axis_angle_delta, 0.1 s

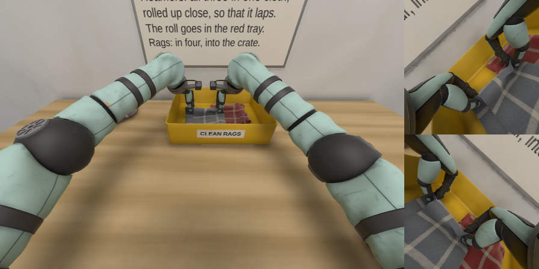R 791 -66 32, -2 13 -99, 99 12 0, 0, tips 14 29 105, 18 40 105, 4 42 104. L 793 44 31, -2 -12 -99, -99 13 1, 0, tips 13 -33 105, 18 -44 106, 5 -45 105. Base. Head 0 18. Camera 289 0 322, 77 0 -64, 0 -100 0

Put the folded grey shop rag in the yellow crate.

right position: 0.6 -0.1 -0.1; rotation: -0.17 -0.95 -0.24 0.4; thumb: 0.3 3.0 -1.4; index: -0.4 -1.9 -1.1; middle: 0.0 -0.5 -0.3
left position: 0.5 -0.1 -0.1; rotation: 0.30 -0.92 0.26 0.4; thumb: 0.4 -2.9 -1.5; index: -0.3 2.0 -1.0; middle: -0.1 0.8 -0.4
head: 0.0 0.1
